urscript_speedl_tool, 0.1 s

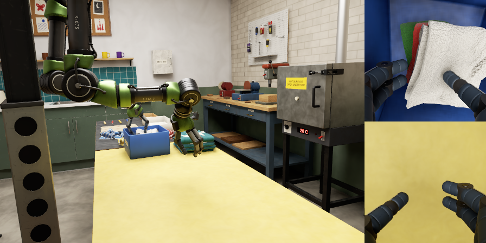R 20 286 989, 23 97 7, 72 -12 -68, 45, tips 0 -31 146, 12 31 146, -12 30 147. L -252 303 1481, 12 99 4, 93 -12 34, 47, tips 0 33 146, 12 -31 147, -12 -32 147. Base. Camera 1227, -1 17 99, 100 4 0

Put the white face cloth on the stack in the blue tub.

speedl(in_tool([0.000, 0.000, 0.000, 0.00, 0.00, 0.00]), a=5) # right
rq_move(164) # right
set_thumb([0.000, 0.000, 0.000]) # right
set_index([0.000, 0.000, 0.000]) # right
set_middle([0.000, 0.000, 0.000]) # right
speedl(in_tool([-0.001, -0.005, -0.005, 0.09, 0.01, 0.00]), a=5) # left
rq_move(160) # left
set_thumb([0.000, 0.000, 0.000]) # left
set_index([0.000, 0.000, 0.000]) # left
set_middle([0.000, 0.000, 0.000]) # left
set_base([0.000, 0.000, 0.00])
